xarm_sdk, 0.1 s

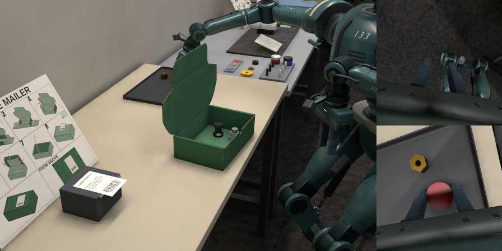R 485 -629 26, 31 -25 -92, -66 -75 -2, 49. L 333 276 143, 1 0 -100, -1 -100 0, 34. Base. Camera 973 1184 752, -25 -85 -46, -96 28 -1
right.set_servo_cartesian([484.9, -629.2, 25.9, -178.8, -23.1, -41.8])
right.set_gripper_position(375)
left.set_servo_cartesian([332.6, 275.8, 143.0, -179.7, -0.8, -0.5])
left.set_gripper_position(263)
base.move(0.0, 0.0, 0.0)

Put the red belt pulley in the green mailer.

right.set_servo_cartesian([483.9, -625.2, 51.9, -178.7, -23.1, -41.9])
right.set_gripper_position(249)
left.set_servo_cartesian([332.7, 275.5, 142.8, -179.7, -0.8, -0.5])
base.move(0.0, -0.1, 0.0)
